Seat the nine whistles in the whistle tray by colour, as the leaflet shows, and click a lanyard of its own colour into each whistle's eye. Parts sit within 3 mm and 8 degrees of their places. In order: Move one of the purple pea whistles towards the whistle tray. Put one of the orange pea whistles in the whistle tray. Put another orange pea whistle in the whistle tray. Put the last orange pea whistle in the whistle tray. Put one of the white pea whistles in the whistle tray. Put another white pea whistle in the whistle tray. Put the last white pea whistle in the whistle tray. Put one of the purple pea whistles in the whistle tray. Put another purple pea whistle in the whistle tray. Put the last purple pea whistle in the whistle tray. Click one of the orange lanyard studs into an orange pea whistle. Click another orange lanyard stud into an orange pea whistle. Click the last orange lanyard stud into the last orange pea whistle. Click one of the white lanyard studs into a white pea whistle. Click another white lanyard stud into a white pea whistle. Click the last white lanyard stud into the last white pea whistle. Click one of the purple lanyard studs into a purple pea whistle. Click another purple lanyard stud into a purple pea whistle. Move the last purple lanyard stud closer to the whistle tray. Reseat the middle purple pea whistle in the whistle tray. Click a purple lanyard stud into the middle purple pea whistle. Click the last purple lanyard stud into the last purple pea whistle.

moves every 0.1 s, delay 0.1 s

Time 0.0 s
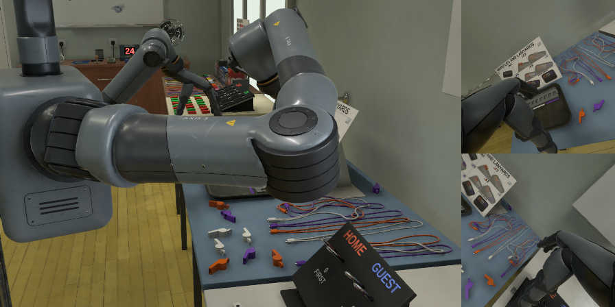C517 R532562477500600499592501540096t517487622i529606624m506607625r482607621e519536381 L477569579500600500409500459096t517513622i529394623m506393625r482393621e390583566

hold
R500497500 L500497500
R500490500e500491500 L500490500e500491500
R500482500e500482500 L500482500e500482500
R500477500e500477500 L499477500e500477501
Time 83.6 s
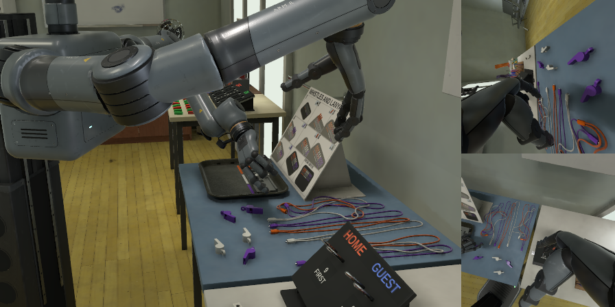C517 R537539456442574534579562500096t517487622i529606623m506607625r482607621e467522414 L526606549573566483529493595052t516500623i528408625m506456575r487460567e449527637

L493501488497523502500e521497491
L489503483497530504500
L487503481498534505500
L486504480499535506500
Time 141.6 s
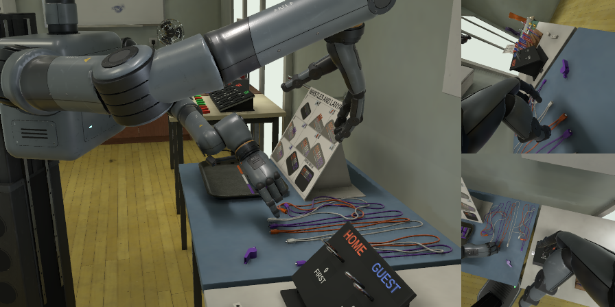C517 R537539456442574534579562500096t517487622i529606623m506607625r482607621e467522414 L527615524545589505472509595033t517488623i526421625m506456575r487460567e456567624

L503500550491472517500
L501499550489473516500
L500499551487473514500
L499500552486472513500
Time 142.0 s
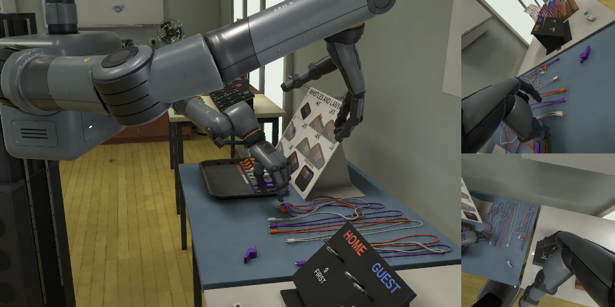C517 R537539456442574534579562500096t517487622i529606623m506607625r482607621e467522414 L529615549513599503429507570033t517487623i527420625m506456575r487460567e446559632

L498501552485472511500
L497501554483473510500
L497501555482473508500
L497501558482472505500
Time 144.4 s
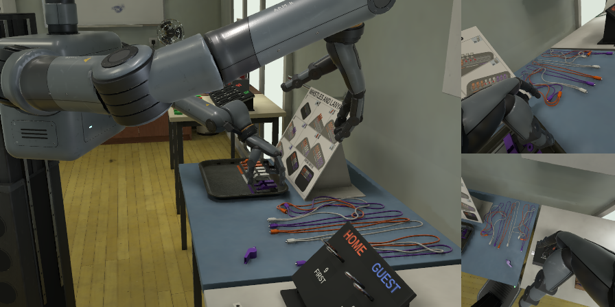C517 R537539456442574534579562500096t517487622i529606623m506607625r482607621e467522414 L527618576499597477404505527052t517500623i528408625m506456575r487460567e426551638

L501496448517529490500
L500497450515528488500
L500497450513528486500
L500497451512528485500
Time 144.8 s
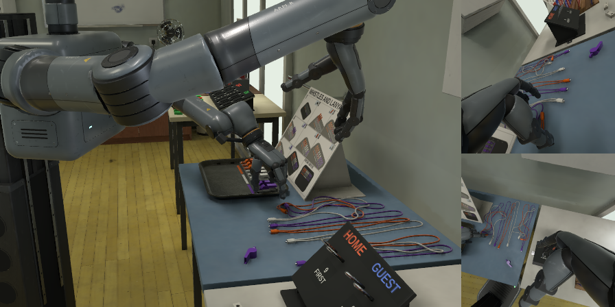C517 R537539456442574534579562500096t517487622i529606623m506607625r482607621e467522414 L528617554510599502425507566052t517500623i528408625m506456575r487460567e442556635

L499497451511528484500
L497498451508528482500
L495498451506528481500
L490498452504527481500
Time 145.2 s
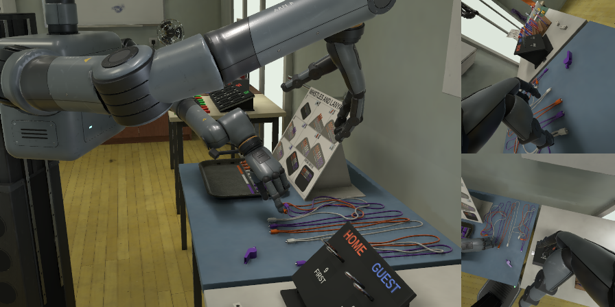C517 R537539456442574534579562500096t517487622i529606623m506607625r482607621e467522414 L528616532538592507461508592052t517500623i528408625m506456575r487460567e453564627

L484498451502528481500
L477499450500527481500
L472501451498525482500
L471505456496522485500
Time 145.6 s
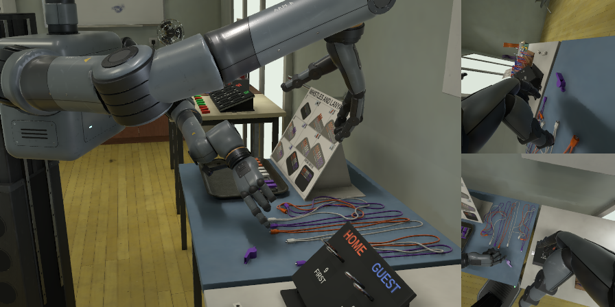C517 R537539456442574534579562500096t517487622i529606623m506607625r482607621e467522414 L521614510563577490504510599052t517500623i528408625m506456575r487460567e458570620

L474509465496517488500
L482511479497511493500
L490509491498505497500
L496505498499502499500
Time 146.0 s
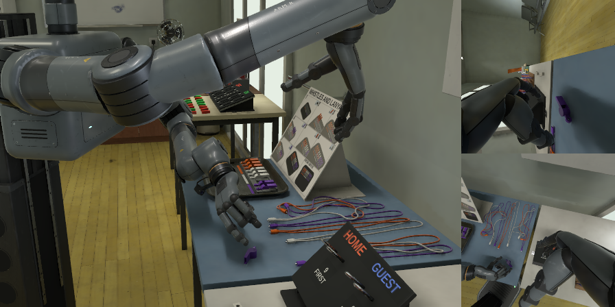C517 R536539456442574534579562500096t517487622i529606623m506607625r482607621e467522414 L512618496570566472528511595052t517500623i528407625m506456575r487460567e456577615

L499502500
hold
hold
hold
L500503500
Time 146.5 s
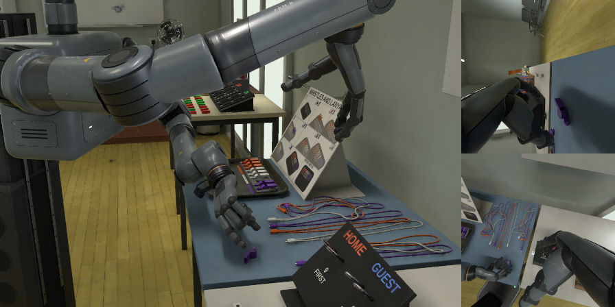C517 R537539456442574534579562500096t517487622i529606623m506607625r482607621e467522414 L511619496570566471529511595052t517500623i528407625m506456575r487460567e456578614

L500508500
L500514500
L501518500
L501519500
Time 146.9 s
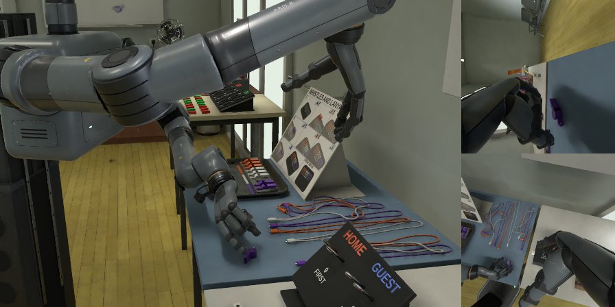C517 R537539456442574534579562500096t517487622i529606623m506607625r482607621e467522414 L511623496570566471529511595052t517500623i528407625m506456575r487460567e454579614

L500517500
L500512500
L500507500
hold
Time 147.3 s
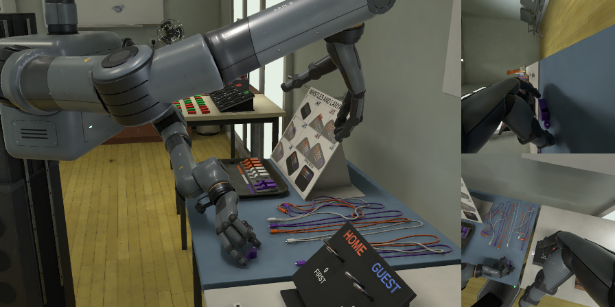C517 R537539456442574534579562500096t517487622i529606623m506607625r482607621e467522414 L511629495570566471529511595052t517500623i528407625m506456575r487460567e452582612

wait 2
Lt500494500i499505500
Lt500488500i499511500
Li499512500
Lt501497500i500502500m500500499r500500499
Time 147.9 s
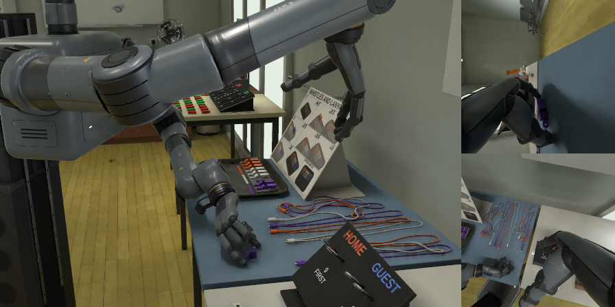C517 R536539456442574534579562500096t517487622i529606623m506607625r482607621e467522414 L511630496570566471529511595045t516495623i527412625m506456575r487460567e452583612

Lt501499500i500501500m500500498r500500498
Lm500500497
Lt500497500i500503500r500500498
Lm500500498
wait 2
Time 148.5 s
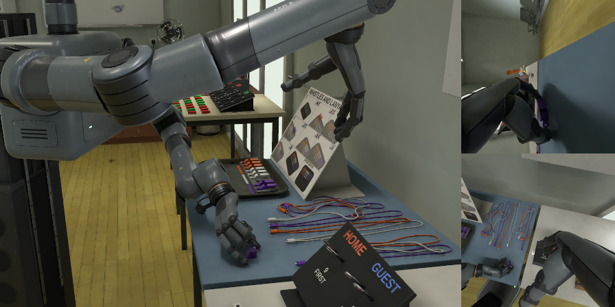C517 R537539456442574534579562500096t517487622i529606623m506607625r482607621e467522414 L511630496570566471529511595039t516491623i527415625m506456572r487460564e452583612

L501496499r500500499
L503490500501499500500
L507480501501497502500
L511473505501494504500
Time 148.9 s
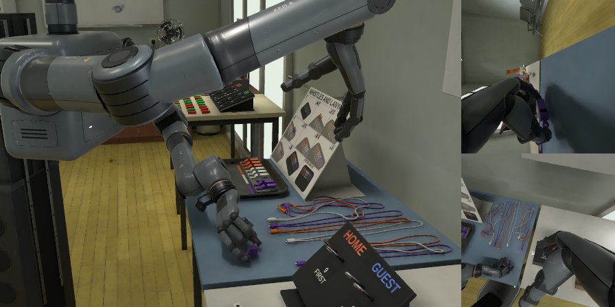C517 R537539456442574534579562500096t517487622i529606623m506607625r482607621e467522414 L512628496570566472528511595039t516491623i527416625m506456571r487460563e453582612

L517472521502488509500
L522476538503482513500
L525483548503477517500
L525491551501474519500
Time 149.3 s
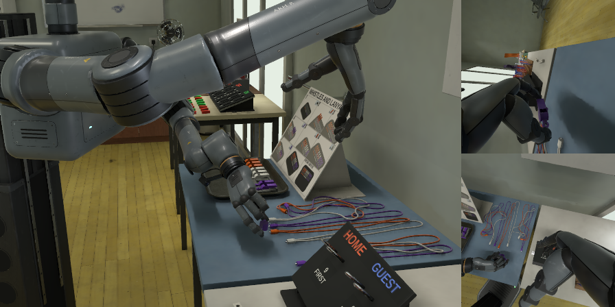C517 R537539456442574534579562500096t517487622i529606623m506607625r482607621e467522414 L520616508563577489505510599039t516491623i527416625m506456571r487460563e457574617

L522496551499473519500
L517498551497472519500
L511498550495472519500
L507499549493472518500
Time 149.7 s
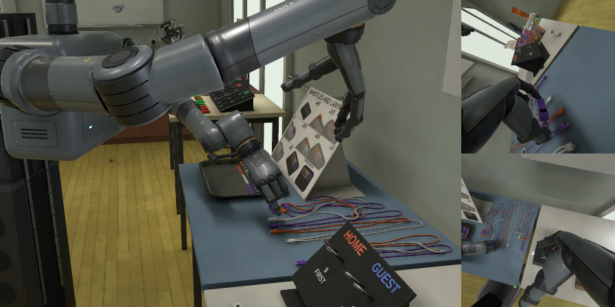C517 R537539456442574534579562500096t517487622i529606623m506607625r482607621e467522414 L528615531538592506462509592039t516491623i527416625m506456571r487460563e455566625

L503500550491472517500
L500500551490472516500
L499499550488473515500
L499500551486472513500
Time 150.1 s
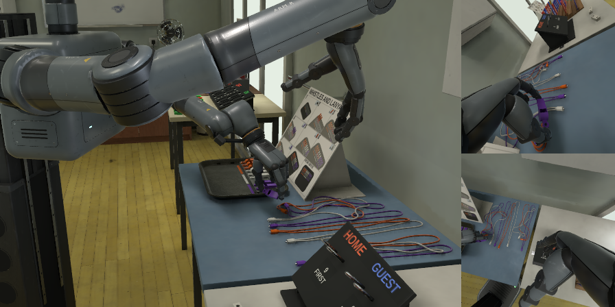C517 R537539456442574534579562500096t517487622i529606623m506607625r482607621e467522414 L528615553511599502426507567039t516491623i527416625m506456571r487460563e445558633

L499501552485472511500
L498501553484472510500
L497501555482472508500
L496501557482473505500
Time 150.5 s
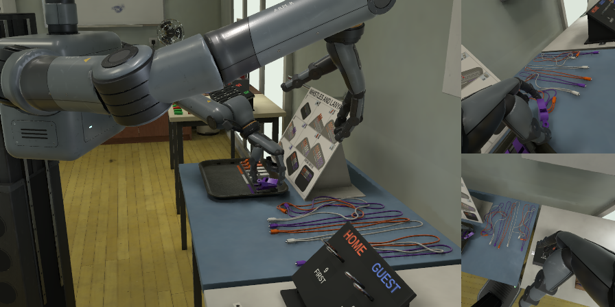C517 R537539456442574534579562500096t517487622i529606623m506607625r482607621e467522414 L527615575498597478404505528039t516491623i527416625m506456571r487460563e431550638

L496502559482473503500
L495503560483474502500
L495508556485477500500
L496512547488482499500
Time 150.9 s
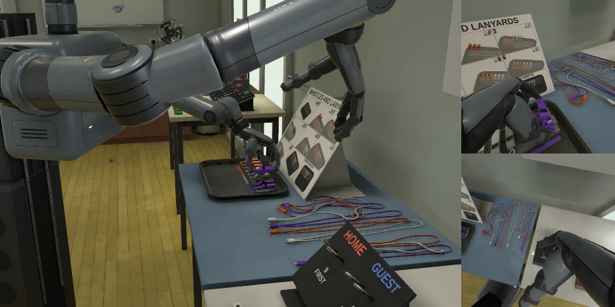C517 R536539456442574534579562500096t517487622i529606623m506607625r482607621e467522414 L525615598507589455400503492039t516491623i527416625m506456571r487460563e414547639

L497512529493489499500
L498509513497494499500
L499506503
L500502500
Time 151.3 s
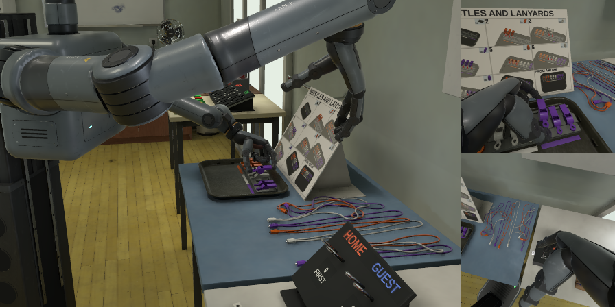C517 R537539456442574534579562500096t517487622i529606623m506607625r482607621e467522414 L524620612518582446404503472039t516491623i527416625m506456571r487460563e408549637

hold
hold
hold
L500503499
L500506499
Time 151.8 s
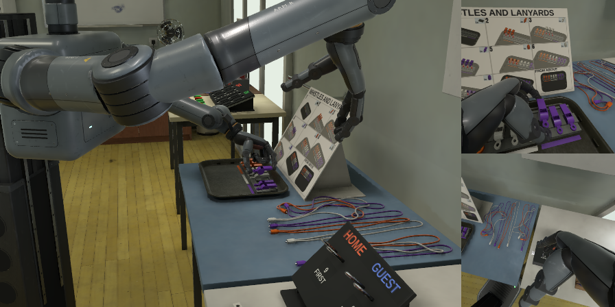C517 R537539456442574534579562500096t517487622i529606623m506607625r482607621e467522414 L524620612518583447404503472039t516491623i527416625m506456571r487460563e408550637

L500512500500500501500
L500515500
L500514499
L500509500501500500500
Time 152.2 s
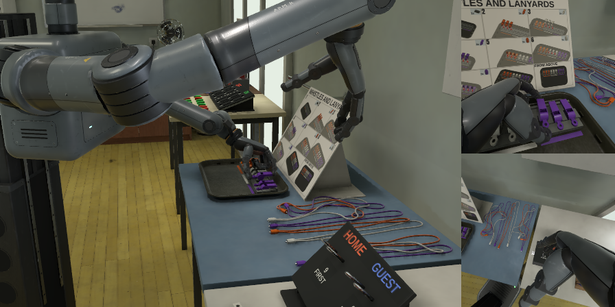C517 R537539456442574534579562500096t517487622i529606623m506607625r482607621e467522414 L524626611517583446404502472039t516491623i527416625m506456571r487460563e409552636

L500505500505500501500
L500504500508500501500
L500504500509500501500
L500503500509500501500
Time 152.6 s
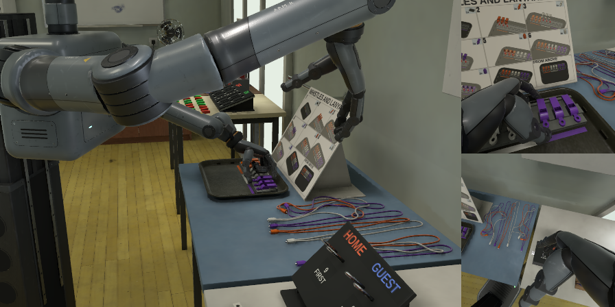C517 R536539456442574534579562500096t517487622i529606623m506607625r482607621e467522414 L524628611516586452404503473039t517491623i527416625m506456571r487460563e408557634

L500503501506500501500
L500503501i500501500
hold
Lt498497500
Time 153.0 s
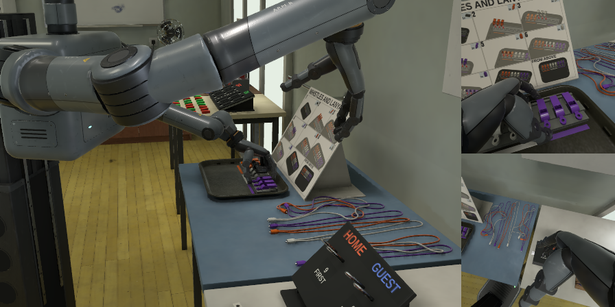C517 R536539456442574534579562500096t517487622i529606623m506607625r482607621e467522414 L524629612515590459404503473040t518492623i527417625m506456571r487460563e407561632

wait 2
Lt499498500
Lt501500500i500501500
Lt500501500i500499500
Lt500502500i500498500
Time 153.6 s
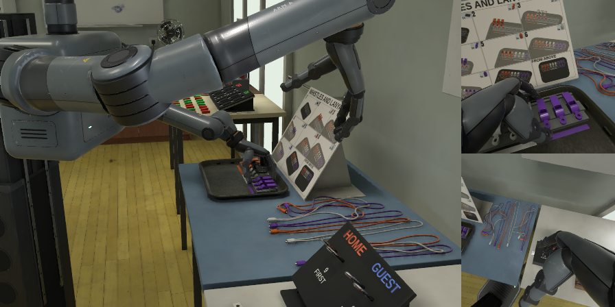C517 R536539456442574534579562500096t517487622i529606623m506607625r482607621e467522414 L524629612515590459404503473040t518493623i527417625m506456571r487460563e407561632

Lt499502500i500497500
L500500500t499502500i500496500
L500495500t499506500i500493500m500500501r500500502
L500489500m500500502r500500503
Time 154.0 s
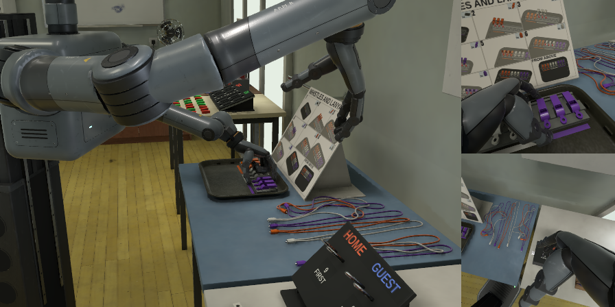C517 R537539456442574534579562500096t517487622i529606623m506607625r482607621e467522414 L524629612515590459404503473044t518496623i527414625m506456571r487460563e407561632

L500482500t499503500m500500503
L500478499t500501500r500500502
L500482499m500500502
L499490500
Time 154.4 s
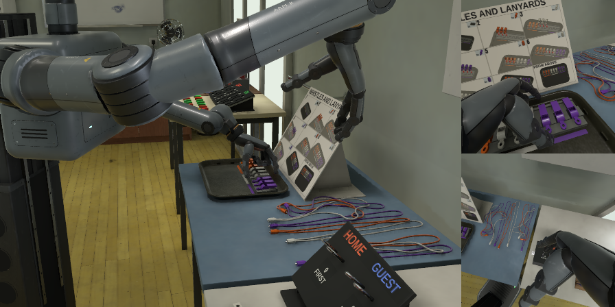C517 R537539456442574534579562500096t517487622i529606623m506607625r482607621e467522414 L524623612515590459404504473052t517500623i528408625m506456573r487460566e406557634

L500495500
hold
hold
hold
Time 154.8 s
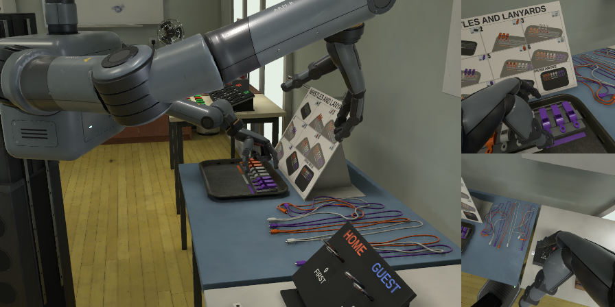C517 R537539456442574534579562500096t517487622i529606623m506607625r482607621e467522414 L524619612515590459404504473052t517500623i528408625m506456575r487460566e406556634

hold
Li500499500
Lt500503500i501495500
Lt500508500i501491500
Lt500511499i501489499
Lt500510498i501492498
hold
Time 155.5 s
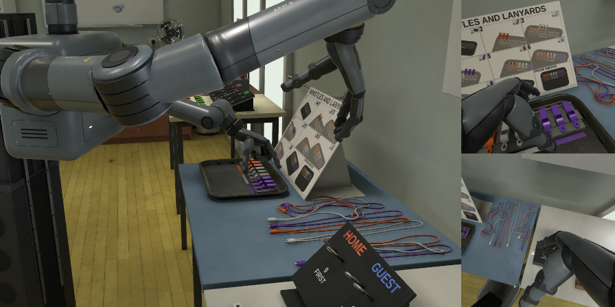C517 R537539456442574534579562500096t517487622i529606623m506607625r482607621e467522414 L524619612515590459404504473066t517509623i529397625m506456575r487460566e406556634

hold
Lt500501500
hold
L500500497500502500500t500488502i500502500
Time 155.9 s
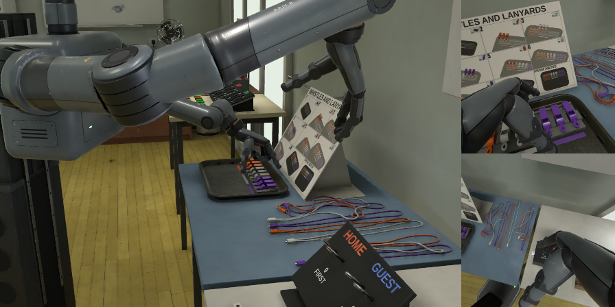C517 R537539456442574534579562500096t517487622i529606623m506607625r482607621e467522414 L524619612515590459404504473069t517513622i529399625m506456575r487460566e406556634

L500500489499504501500i499508500
L501500476499509501500t500486502i499509500
L502500460499517501500i499507499
L503500447499524502500i499507493
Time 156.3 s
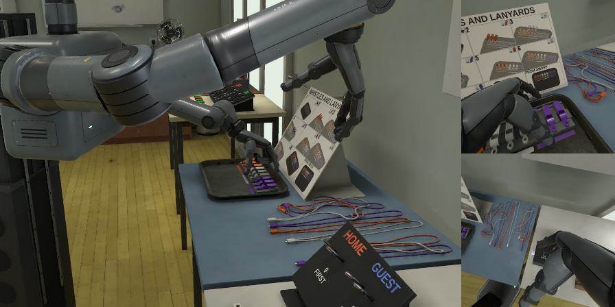C517 R536539456442574534579562500096t517487622i529606623m506607625r482607621e467522414 L524619606511590458402503480054t517502624i528407626m506456575r487460566e409554636

L503501440500530503500t500498496i499509488
L504501439500534503500t500494492i499511484
L504500441500535503500t500490487i499510489
L504499440500536503500t500489486i499511495
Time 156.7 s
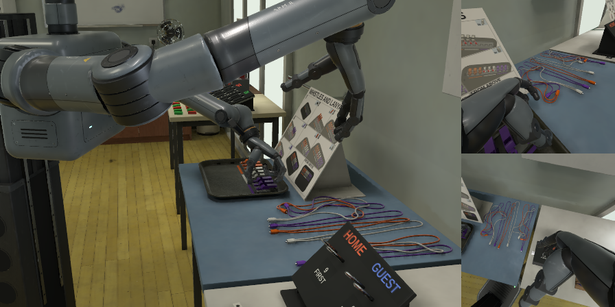C517 R537539456442574534579561500096t517487622i529606623m506607625r482607621e467522414 L525620578486590458404498529038t517493620i527421612m506456575r487460566e429545640

L504499439500537503500t500490490i499511499
L504499436500537503500t500490495i499505500
L503500435501535502500t500491498i499506499
L503502437502532501500i500501499
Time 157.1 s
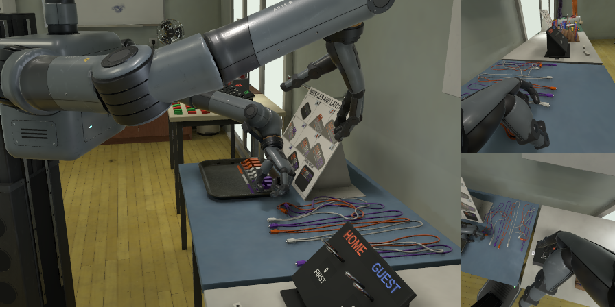C517 R536539456442574534579561500096t517487622i529606623m506607625r482607621e467522414 L526620551462589473434494574020t517480608i526431609m506456575r487460566e451558631

L503507443502526501500t501497499i500506498m500500498r500500499
L502510456501519501500t500501500i500502500m500500501r500500501
L500510477500510500500t500498500m500500501
L500507492500504499500t500497500m500500501r500500501
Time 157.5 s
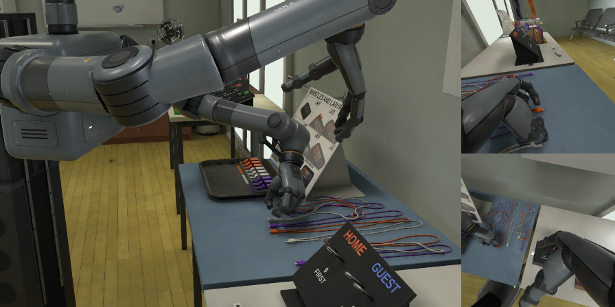C517 R537539456442574534579562500096t517487622i529606623m506607625r482607621e467522414 L527623531454588490462491592014t518476607i526436608m506456574r487460566e471568612

Lt500499500i500502500
L500500500500500500500t501494498i500506497m500500497r500500497
Lt499500500i500501500m500500499r500500499
Lt499499500i500498501
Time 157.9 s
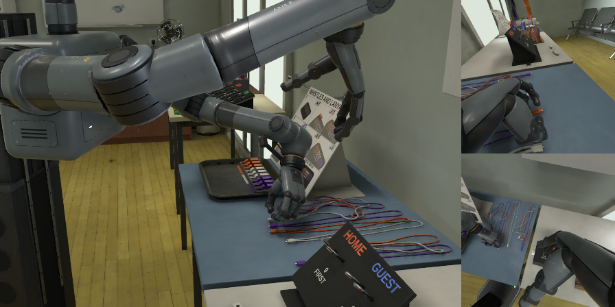C517 R536539456442574534579562500096t517487622i529606623m506607625r482607621e467522414 L527625529454588492466491594008t518472607i525439607m506456574r487460566e473569610

Lt499501501i500496502m500500501r500500501
Lm500500501r500500501
Li500499500
hold
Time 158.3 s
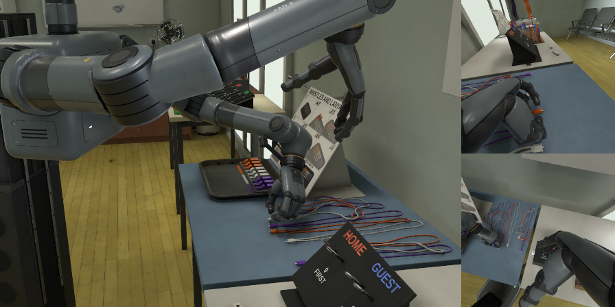C517 R537539456442574534579562500096t517487622i529606623m506607625r482607621e467522414 L527625529454588492466491594010t517472608i526435609m506456575r487460566e473569610

L499501499
L498503496
L496508492
L494514489500499499500
L493517489
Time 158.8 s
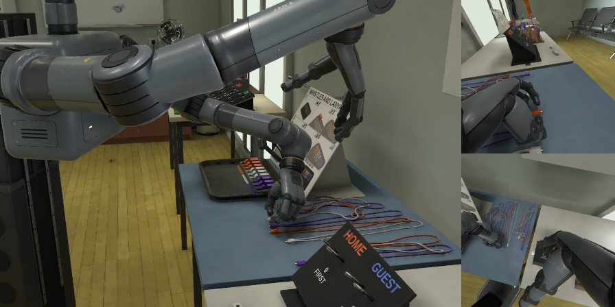C517 R537539456442574534579562500096t517487622i529606623m506607625r482607621e467522414 L526626528454588492466491594010t517472608i526435609m506456575r487460567e473570609

L496517492499499500500
L499514497
L499510499
L499505500
